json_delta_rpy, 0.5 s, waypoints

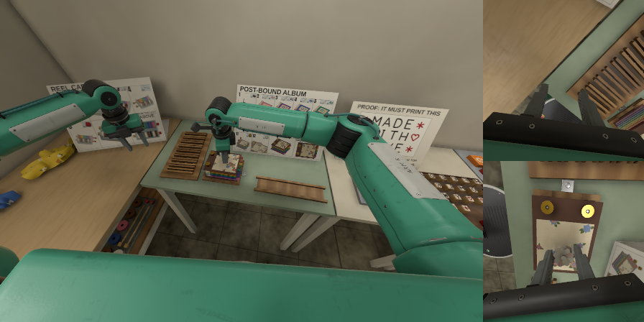R 559 100 899, 1 0 -100, 99 15 0, 33. L 558 440 944, 1 -1 -100, 46 -89 1, 49. Camera 132 7 1392, 64 4 -77, 6 -100 0

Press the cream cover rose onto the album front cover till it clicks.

{"right": {"position": {"x": 0.3, "y": -1.8, "z": -1.0}, "grip": 0.24}, "left": {"position": {"x": -0.2, "y": -1.2, "z": 0.0}}}
